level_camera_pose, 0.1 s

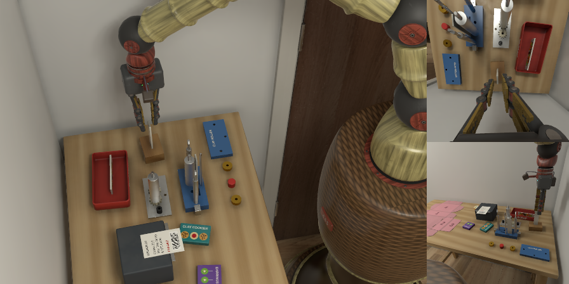R -157 1235 1057, 1 100 0, -96 1 -28, 20. Camera 1359, 0 78 62, 100 0 0
R461809514501600500404501472020

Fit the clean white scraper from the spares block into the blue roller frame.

R461810514500600500404500472000
